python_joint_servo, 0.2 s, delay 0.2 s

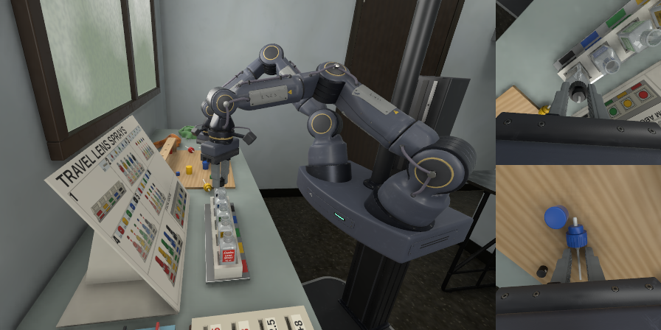R joints 52 34 25 93 -41 52 -47, 420 -469 22, 0 0 -100, 64 -77 0, 20. L joints -69 82 -75 70 57 79 129, 488 -104 101, 1 0 -100, 83 56 1, 26. Torso joints 528. Base. Camera 678 508 410, -38 -85 -37, -92 39 6
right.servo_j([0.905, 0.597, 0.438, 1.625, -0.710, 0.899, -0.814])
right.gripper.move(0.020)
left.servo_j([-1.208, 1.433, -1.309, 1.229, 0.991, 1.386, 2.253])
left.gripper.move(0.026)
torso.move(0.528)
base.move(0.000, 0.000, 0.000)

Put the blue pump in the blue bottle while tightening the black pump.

right.servo_j([0.907, 0.593, 0.438, 1.631, -0.712, 0.889, -0.812])
right.gripper.move(0.000)
left.servo_j([-1.205, 1.434, -1.305, 1.229, 0.993, 1.386, 2.252])
left.gripper.move(0.017)
